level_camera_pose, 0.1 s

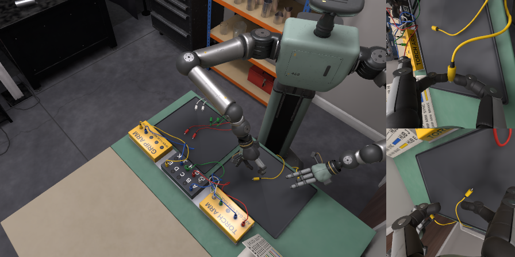R 261 1150 602, 35 84 -41, -52 54 66, 35, tips 0 -27 129, 23 102 129, 0 26 131, -23 102 130. L 455 1199 568, -70 71 -9, 67 70 24, 7, tips 0 14 127, 23 -85 143, 0 -10 130, -23 -80 144. Base. Camera 1271, -1 81 59, 100 1 0
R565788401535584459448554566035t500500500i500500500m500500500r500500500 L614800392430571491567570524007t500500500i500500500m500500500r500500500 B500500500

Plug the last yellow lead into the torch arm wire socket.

R580788399537580453430557543035m500501500 L616799391421559488548574547000t500485491i500496497m500525481r500502501
